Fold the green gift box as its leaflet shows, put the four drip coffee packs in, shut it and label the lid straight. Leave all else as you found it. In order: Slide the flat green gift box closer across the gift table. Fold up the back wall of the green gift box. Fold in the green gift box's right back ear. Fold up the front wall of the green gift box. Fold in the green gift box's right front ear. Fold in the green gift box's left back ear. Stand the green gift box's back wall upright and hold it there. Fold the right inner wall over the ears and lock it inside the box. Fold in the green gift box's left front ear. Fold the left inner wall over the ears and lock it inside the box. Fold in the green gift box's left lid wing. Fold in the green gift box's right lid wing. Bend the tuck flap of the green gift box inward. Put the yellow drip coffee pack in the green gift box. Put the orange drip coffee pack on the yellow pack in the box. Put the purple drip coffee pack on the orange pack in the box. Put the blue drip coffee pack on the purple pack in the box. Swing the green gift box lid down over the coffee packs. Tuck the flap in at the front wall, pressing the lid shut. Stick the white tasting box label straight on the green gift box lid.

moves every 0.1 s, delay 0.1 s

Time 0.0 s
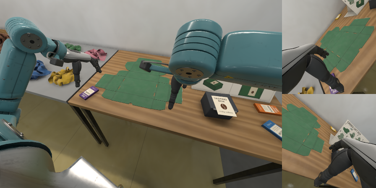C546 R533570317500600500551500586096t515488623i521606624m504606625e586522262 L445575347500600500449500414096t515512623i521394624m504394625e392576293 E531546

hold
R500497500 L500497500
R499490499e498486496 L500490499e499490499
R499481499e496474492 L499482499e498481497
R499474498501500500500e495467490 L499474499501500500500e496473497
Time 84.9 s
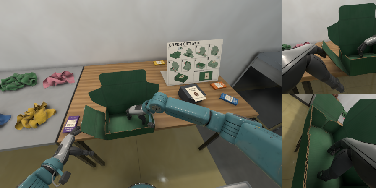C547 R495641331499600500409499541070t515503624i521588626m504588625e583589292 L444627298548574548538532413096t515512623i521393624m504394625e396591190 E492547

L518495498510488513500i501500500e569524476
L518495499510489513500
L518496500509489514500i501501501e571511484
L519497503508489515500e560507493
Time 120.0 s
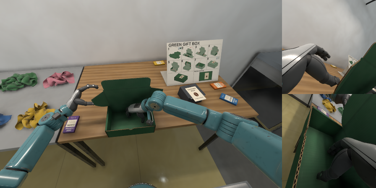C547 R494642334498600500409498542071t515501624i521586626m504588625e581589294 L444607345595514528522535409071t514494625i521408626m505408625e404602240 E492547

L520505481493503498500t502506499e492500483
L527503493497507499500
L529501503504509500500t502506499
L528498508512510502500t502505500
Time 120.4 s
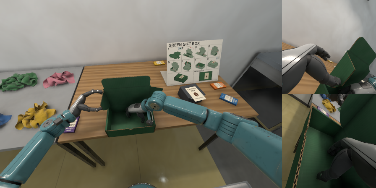C547 R494642334498600500409498542071t515501624i521586626m504588625e581589294 L453608341597513520515532406075t516498624i521408626m505408625e404603239 E492547

L524495508519510503500
L520493507523509503500t500502500
L517493507523508503500
L516493507523506503500t499499500
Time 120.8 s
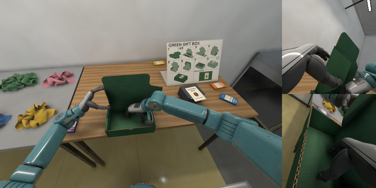C547 R494642334498600500409498542071t515501624i521586626m504588625e581589294 L462605342599513510501559419078t517502624i521408626m505408625e415604250 E492547

L514493507524505503500
L513495506524505502500t498498500
L511495507524505502500t498497500
L511496508525504502500t497497500
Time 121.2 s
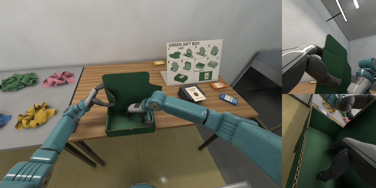C547 R494642334498600500409498542071t515501624i521586626m504588625e581589294 L467602344599513508494580441077t517501624i521408626m505408625e421602259 E492547

L510496508523503502500
L506497505515502501500t497496501
L502499503
Lt498496501
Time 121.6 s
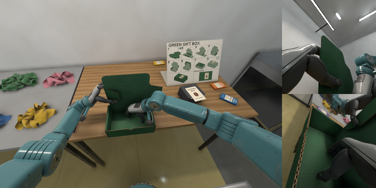C547 R493642334498600500409498542071t515501624i521586626m504588625e581589294 L470601346599513507490593464076t515500624i521408626m505408625e427593273 E492547

hold
Lt500497500i500501500m500501500
Lt500493500i500504500m500503500
Lt501489500i500507500m500504500
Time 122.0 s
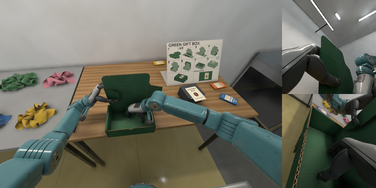C547 R494642334498600500409498542071t515501624i521586626m504588625e581589294 L470601346599513507490593464073t515497625i521410626m505409625e427593273 E492547

Lt500490500
Lt500495500i500502500m500501500
Lt499500500i500498500m500499500
Lt499502500i500497500
Lt499503500i500497500m500498500
Lt499503500i500497500
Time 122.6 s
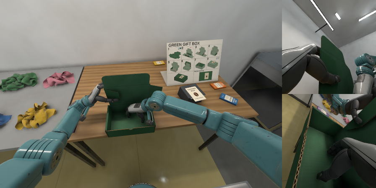C547 R493642334498600500409498542071t515501624i521586626m504588625e581589294 L470601346599513507490593464065t516492625i521412625m505411625e427593273 E492547

Lt499503500
Lt499503500
Lm500499500
hold
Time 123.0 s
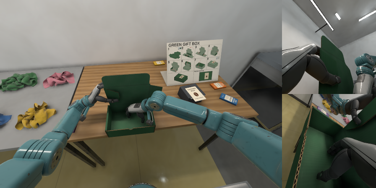C547 R493642334498600500409498542071t515501624i521586626m504588625e581589294 L470601346599513507490593464070t517495625i521410626m505410625e427593273 E492547

Lt498502499i500499500
hold
Rt500504501i500503500 L496503500495499500500
Rt500503501i500504500m500502501 L489505498485497499500e484518474
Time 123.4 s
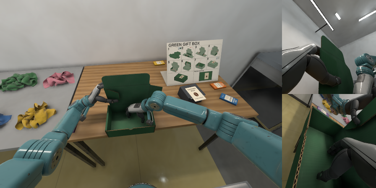C547 R493642334498600500409498542071t515501624i521586626m504588625e581589294 L470601346599514507490592462073t516497624i521409626m505409625e427594271 E492547

Rt500501501i500505500m500503501 L481506495477496498500
Ri500506499m500504500 L474506493475495498500
Ri500506499 L467506493479495498500t499496500i500505500m500505500
Rt500502500m500506500 L460505493485495498500t500501500i500499500m500499500
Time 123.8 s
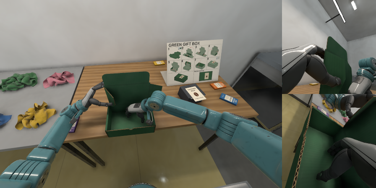C547 R493642334499600500409499542075t515500624i521591625m504588624e580589294 L460603343599514509495575434072t515497624i521410626m505410625e417601257 E492547

Ri500501500m500506501 L462503489487498502500
Rt500503500m500507501 L471502482485502510500
R501503498m499508502 L482501475482505517500
R495482497 L490501471480507520500e450476474
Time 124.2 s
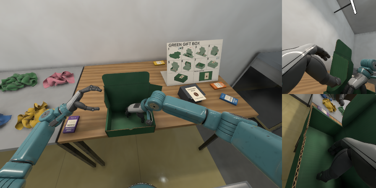C547 R493642334499600500409500542075t515501624i521592625m504589624e580589294 L448604337597524506490561422075t515498624i521408626m505408625e407600249 E492547

R494460498m500508502 L494501470479508521500e452467480
R500445500500500501500t500500501m500500499 L494500469479508521500e457462488
R519449498497502502500t500499500m500496499 L498501470482508523500
R541460496493504504500 L505503471487508525500
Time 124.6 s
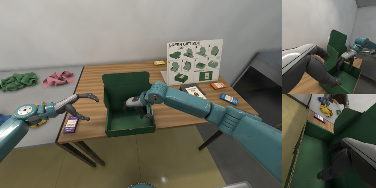C547 R495623333498600498410499543076t515502625i521592625m504594625e585583297 L445606321582554482464525410075t515498624i521408626m505408625e385584239 E492547

R557470495490506505500 L513503473495508527500
R564475494489507505500 L520504476504509528500
R565479497488508507500 L524505478510510528500
R565481503486509510500 L526506479512511527500
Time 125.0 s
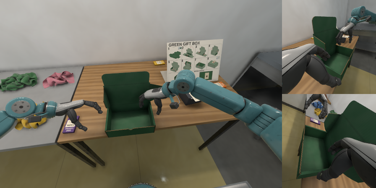C547 R516612330491599487414499550076t515502624i521592625m504592625e600577292 L450608311556578474449509415075t515498624i521408626m505408625e379575239 E492547

R557486513484511514500 L532508487513510526500
R543494524482513518500 L542510500515509526500
R532501532482514521500 L551512515518509524500
R527504535482514522500 L557513526519508522500
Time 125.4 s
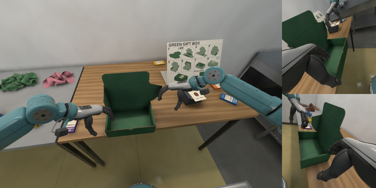C547 R536607337466589468424494565076t515502624i521592625m504592625e615571282 L464612308520597487435503424075t515498624i521408626m505408625e382575248 E492547

R523504535484514523500 L553520530517506519500
R517503535488516524500 L542530529514504514500
R507502535494517524500 L527540525509502509500
R496501534502519523500 L515544519505501505500
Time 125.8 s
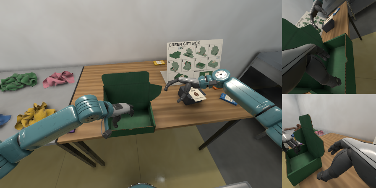C547 R543607353428561465446484583076t515502624i521592625m504592625e609580282 L484624322495599508428502430075t515498624i521408626m505408625e405586267 E492547

R489501534507520523500 L506543513
R486501534508521523500e472529495 L501540506501500500500
R482501532508520522500 L499534502
R477501529507518519500 L499527501
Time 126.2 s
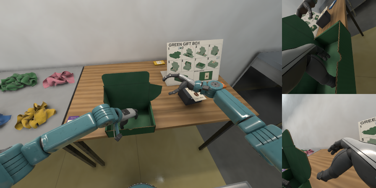C547 R538606366408538490476465591076t515502624i521592625m504592625e601589280 L486639325493599510428502431075t515498624i521408626m505408625e410591266 E492547

R471501520505513514500 L499519500
R467501511 L497516499
R473501504 Lt501497501
R485501502500501500500 Lt502496501i501500500
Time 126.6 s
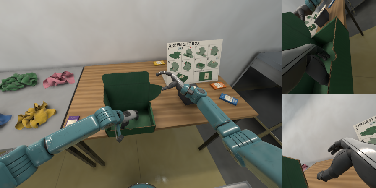C547 R526606374403523506496457590076t515502624i521592625m504592625e587597281 L486641326493599510428502431078t514501624i520408625m505408625e412592266 E492547

Lt502495501
Lt502494501
R500500501
R500500499 Lt503493501
R501501488498500500500 Lt503492501
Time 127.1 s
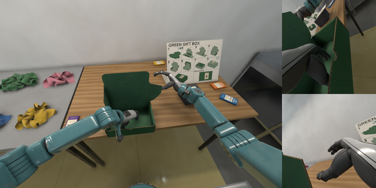C547 R524606374403523507497457590076t515502624i521592625m504592625e585598281 L486641326493599510428502431078t514501624i521409625m505408625e412592266 E492547

R502503476497500500500 Li501499500
R503503469497500500500e524506472 Lt503491501
R504503469497500500500
R503503469496500500500 Lt503490501
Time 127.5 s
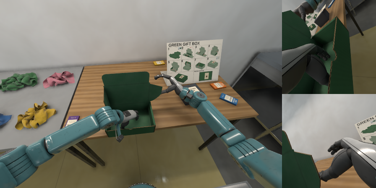C547 R525607366403523507497460592075t515502624i521592625m504592625e591601273 L486641326493599510428502431078t514501624i521408625m505408625e412592266 E492547

R502503469495500501500t501499500
R495504471493499502500t502497500 Lt503489501
R486505476492497503500t502495500
R476504487495494504500 Lt504488501
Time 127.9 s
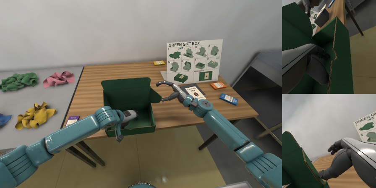C547 R525608351403522505497468595072t514506624i521592625m504592625e600601261 L486641326492599510428502431078t514501624i521408625m505408625e411592266 E492547

R471502498501491505500t502494500 Lt504488502
R471498503510490505500 Lt504488502
R474495503517490505500e464510516 Lt504487502i501501501
R478493502522490504500e466507518
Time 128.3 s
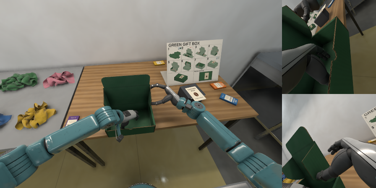C547 R514607349401516493488461591077t516500625i521592625m504592625e589605266 L486641326492599510428501431077t515500625i521408625m505408625e412592266 E492547

R481493503523491504500e467503520 L496516499501500499500
R484494503524493504500e470500520 Lt504487501
R485494504524494503500t500500499
R486494504524495503500t499501499 Lt504486500
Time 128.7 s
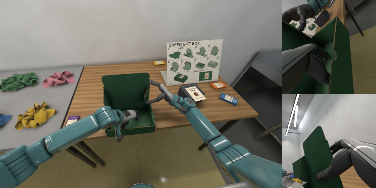C547 R507604349402513487481436574078t516499625i521592625m504592625e579606272 L486641326492599510428501431077t515500625i521408626m505408625e411592266 E492547

R487495505524496503500
R488496505524497503500t498502500 L497516499i500502499
R489496505523497503500t498503500 Lt504485500
R492498504515498502500t498503501
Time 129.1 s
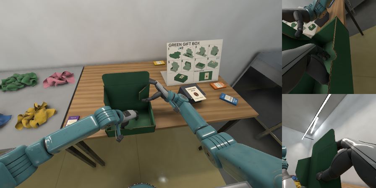C547 R502601350402514485481412543078t516500624i521592625m504592625e566600285 L486641326492599510428501431077t515500624i521407625m505408625e412592266 E492547

Ri500499501
Rt498503501 Lt504484501
Li500504501
R499501502500500500500t498503500 Lt504484501
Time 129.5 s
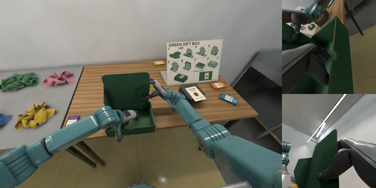C547 R500601350402514485482408534076t516501624i521592626m504592625e565598287 L486641326492599510428501431077t515500624i521407625m505408625e412592266 E492547

Rt499504500m500499500 Lt504483501
Rt500507500i500497500m500497500
R500501502t500511500i500494500m500496500 Li500504501
R500493502t500507500i500496500m500498500 Lt505482501i500505501
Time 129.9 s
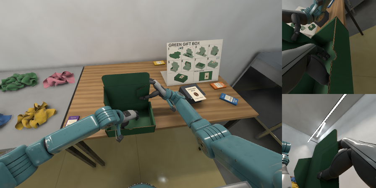C547 R500601350402514485482408534071t516504624i521590626m504590625e565598287 L486641326492599510428501431077t515500624i521407625m505408625e412592266 E492547

R501480501499501500500t499502500i500499500
R502472498502501500500t499499500i500502500m500501500
R503473495508500501500t499498500 Lt505481501
R502479494515500502500t499498500i500502500m500502500e505498501
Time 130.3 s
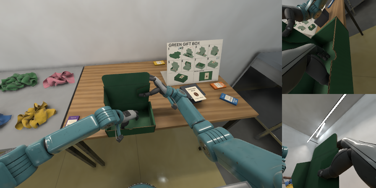C547 R501592349402514486482407532067t516507625i521588626m504589625e568600284 L486641326492599510428501431077t515500624i521407625m505408625e411592266 E492547

R501485493520500503500t499498500i500502500 Li501506501
R500492491523500502500 Lt505481501
R500499491525501501500 Lt505480501
R499504492525502499500t497502500
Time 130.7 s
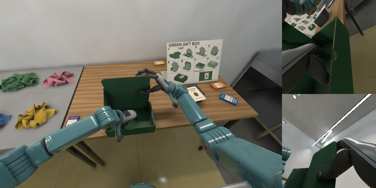C547 R501587346402515489484402509074t518501624i520590626m504591625e568599285 L486641326492599510428502431077t515500624i521407626m505408625e411592266 E492547

R498507493525502498500 Li500506500
R497510493525502497500i501501500
R496513493526502496500t492500500 Lt505479500
R495519494525502495500 Li500506500
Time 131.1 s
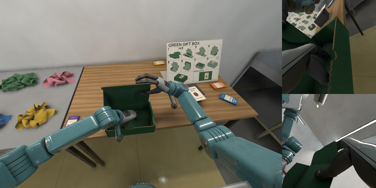C547 R501589342402518497483404476071t524505625i520591626m504591625e568599286 L486641326492599510428501431076t515499625i521408625m505408625e411592266 E492547

R494527496523503493500t491499500i501496500m500496500
R495531498517503494500
R496531501509503495500e502501499 Lt505479500
R496525503e501500501
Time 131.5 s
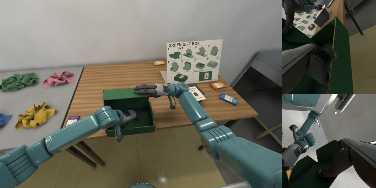C547 R500597340403525506476417450066t521510625i520593625m504588625e568599286 L486641326492599510428501431075t515499624i521408625m505408625e411592266 E492547

R497515503 Li501506501
Lt506479500
R498506503m501496500
Li500505501
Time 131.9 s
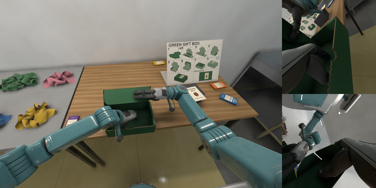C547 R500602340404526508474419448067t518509625i521591625m503591625e569599286 L486641326492599510428501431075t515499625i521409625m505408625e411592266 E492547

hold
hold
R505489502490500502500
R512474502480500505500
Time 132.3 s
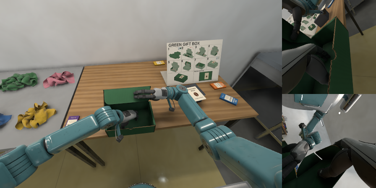C547 R500602340404526508473419448066t518509625i521591625m503591625e569599286 L486641326492599511428501431075t515499625i521409626m505408625e411592266 E492547

R519472501474500506500
R523481500473500505500
R527490503473501504500
R530496506473502502500
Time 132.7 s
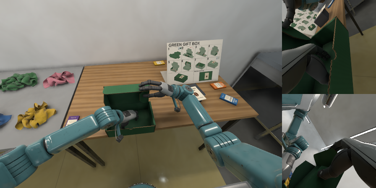C547 R508591339402521500480404480066t516507625i521589626m504587625e575603279 L486641326492599510428501431075t515499625i521409626m505408625e411592266 E492547

R534501509475504501500e524503485
R539504510478504500500t500496500i500503500m500504500 Li500504500
R545504507484503500500t500495500m500505500
R546504502491502500500i500503500
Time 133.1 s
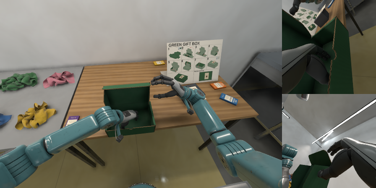C547 R521591342402520498480403511067t515506625i521589626m504588625e582603275 L486641326492599510428501431075t515499625i521409626m505408625e411592266 E492547

R530502500496501500500
R511502500
hold
hold
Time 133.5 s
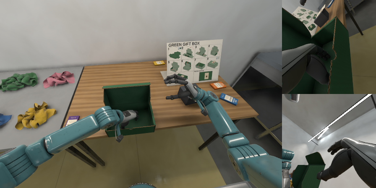C547 R533591342402520498480404520075t515502625i521591626m504592625e589602272 L486641326492599510428501431075t515499625i521409625m505408625e411592266 E492547

R500501502
hold
Lt505480500
R499502504
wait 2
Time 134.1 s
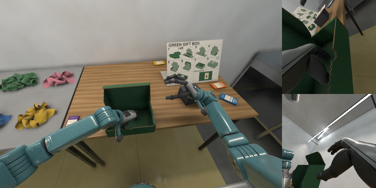C547 R533592342402519498481404519075t515502625i521591626m504592625e588602273 L486641326492599510428501431075t515499624i521409625m505408625e412592266 E492547

hold
R505505504490500493500 L498509501502494497500i500503501
R511508506480499485500 L498503503504489495500
R514509506476499481500e536481497 L500500505506485494500
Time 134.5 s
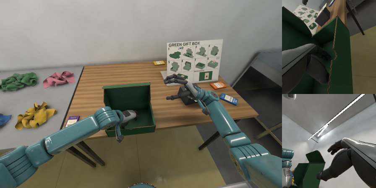C547 R535593343404529494471410532075t515502625i521591626m504592625e593600271 L486641326493599511433503426069t515494625i521411626m505408625e412594264 E492547

R513509505476499480500 L502500505507483493500i500498499
R512509505476499480500 L502500505507482492500t503493500
R512510505476499480500 L501500505507482493500t502500500i500497499
R512510506476500480500 L501499506506482493500t501505500e512514486
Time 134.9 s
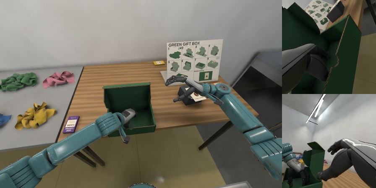C547 R540597344414548481450433555075t515502625i521591626m504592625e604593272 L486640328498598517450514414058t518482625i521409625m505408625e414598259 E492547

R513510506476500481500 L501499506506482493500t500507500e514513487
R512510506476500481500 L501498506506481494500t500509500e516513487
R512511504477500480500 L501498505506482494500t499509500
R510509496486504477500 L501498509505483494500t499509499
